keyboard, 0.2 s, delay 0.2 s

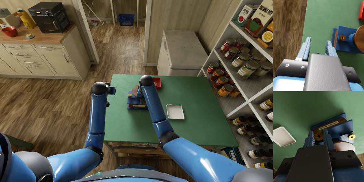R 53 686 430, -1 100 3, -96 -2 26, 27. L -181 638 496, 3 82 58, 100 1 -6, 44. Base. Camera 864, 0 79 61, 100 0 0

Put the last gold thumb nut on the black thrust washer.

R> a9 r31 w34 q7 l1 x11
